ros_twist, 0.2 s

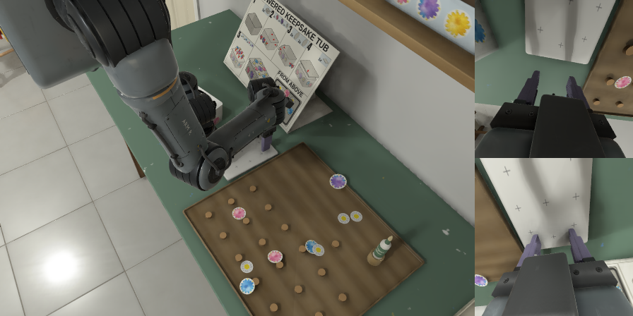R 394 -130 21, 0 0 -100, 7 100 0, 58. L 204 -113 53, 0 0 -100, -8 -100 0, 56. Base. Camera -90 -682 923, 34 48 -81, 80 -60 -1

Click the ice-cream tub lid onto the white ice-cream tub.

right_twist: {linear: {x: -0.004, y: 0.003, z: 0.010}, angular: {x: 0.00, y: 0.00, z: 0.00}}
right_gripper: {position: 0.058}
left_twist: {linear: {x: 0.000, y: 0.000, z: 0.000}, angular: {x: 0.00, y: 0.00, z: 0.00}}
left_gripper: {position: 0.056}
cmd_vel: {linear: {x: 0.000, y: 0.000}, angular: {z: 0.00}}
